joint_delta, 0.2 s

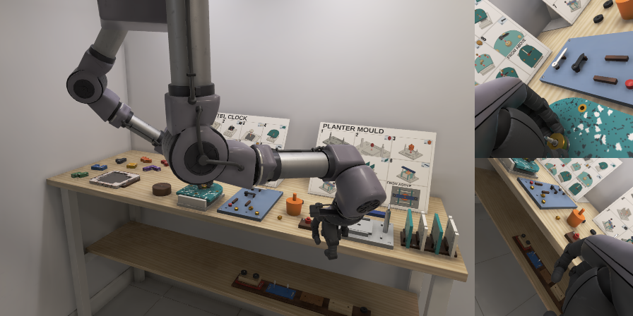R joints -5 -1 91 36 -77 -78, 359 -156 85, -1 2 -100, 30 95 2, 20, tips 15 22 108, 23 71 110, 5 43 74, -11 40 66, -27 38 59. L joints -37 17 92 -11 -21 40, 222 401 58, 0 0 -100, -96 -27 0, 16, tips 14 -31 124, 22 -61 125, 5 -62 125, -12 -43 56, -28 -40 51. Torso joints 790. Base. Camera -83 -730 511, 34 89 -28, 94 -35 2

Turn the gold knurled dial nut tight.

R500499500499500500499t500500500i500500500m500500500r500500500l500500500 L493554534794509148485t504467486i499517494m500515493r500501500l500501500 B500500500
